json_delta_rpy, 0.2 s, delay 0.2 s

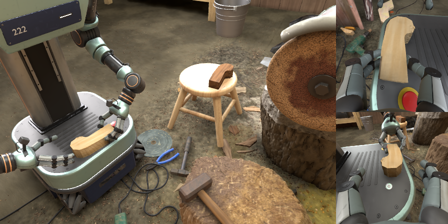R 158 -119 320, 10 94 -34, 99 -10 0, 122, tips 0 -70 145, 12 69 147, -12 69 147. L 185 43 281, 0 -81 -59, -100 0 0, 45, tips 0 34 145, 12 -28 147, -12 -28 146. Camera 849 -280 950, -53 55 -64, 75 66 -5

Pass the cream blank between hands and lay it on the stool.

{"right": {"position": {"x": 1.6, "y": 9.7, "z": -5.5}, "grip": 0.89, "thumb": {"thumb_x": 0.0, "thumb_y": 6.0, "thumb_z": 0.0}, "index": {"index_x": 0.0, "index_y": -4.3, "index_z": -0.2}, "middle": {"middle_x": 0.0, "middle_y": -4.4, "middle_z": -0.2}}, "left": {"grip": 0.25, "thumb": {"thumb_x": 0.0, "thumb_y": 17.8, "thumb_z": 6.5}, "index": {"index_x": 0.0, "index_y": -14.6, "index_z": 5.0}, "middle": {"middle_x": 0.0, "middle_y": -14.1, "middle_z": 4.1}}}
